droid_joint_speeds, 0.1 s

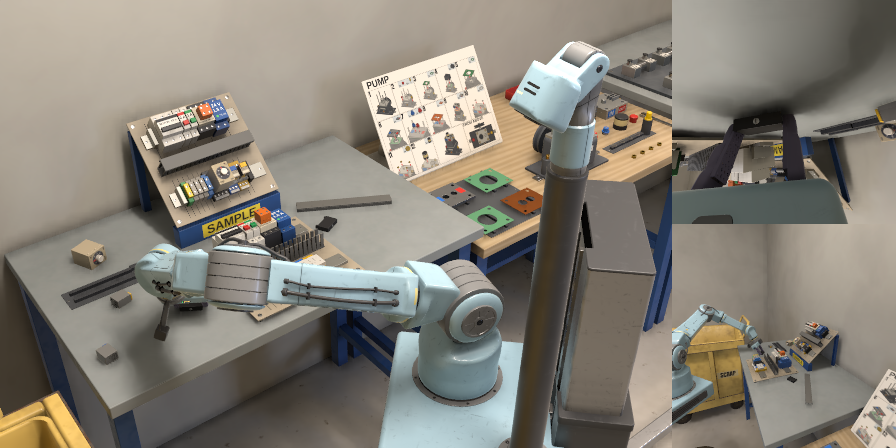R joints -31 67 -58 92 -133 -39 -121, 647 -124 18, 12 -52 -84, 97 23 0, 46. Torso joints 528. Base. Camera 60 1122 1089, 16 -82 -55, -98 -18 -3

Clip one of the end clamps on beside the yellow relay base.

[-0.07, -0.28, -0.19, 0.04, -0.06, -0.27, 0.10, 0.48, 0.000, 0.000, 0.000, 0.00]
